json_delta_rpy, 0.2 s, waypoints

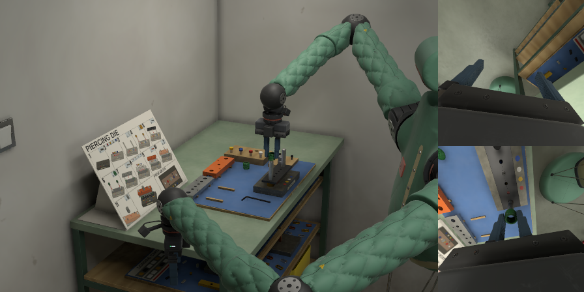R 507 -395 157, 0 0 -100, -91 42 0, 24. L 814 91 -3, 0 0 -100, 0 -100 0, 110. Base. Camera 682 1642 960, 0 -94 -35, -100 0 0

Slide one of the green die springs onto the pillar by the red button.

{"right": {"position": {"x": 0.6, "y": 0.3, "z": -4.5}, "grip": 0.00}, "left": {"position": {"x": 0.0, "y": 0.1, "z": 0.0}}}
